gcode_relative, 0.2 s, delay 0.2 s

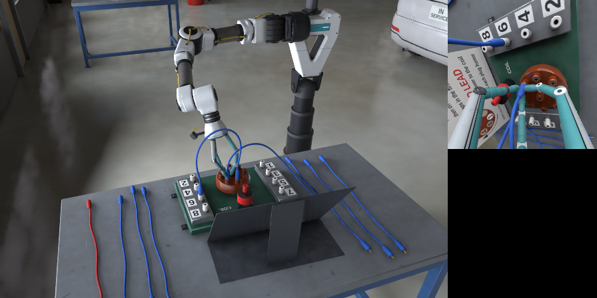R 532 -537 130, 33 18 -92, -75 65 -14, 11, tips 0 -13 197, 10 6 198, -10 5 199. Base. Camera 1596 -787 935, -82 18 -54, 22 98 -1

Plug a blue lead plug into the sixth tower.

G91 G1 X-0.8 Y0.1 Z-0.8 A0.0 B0.0 C0.0 S7.9
M100 (thumb) 0.0 -21.4 7.9
M100 (index) 26.7 15.3 13.5
M100 (middle) -27.4 15.6 14.6
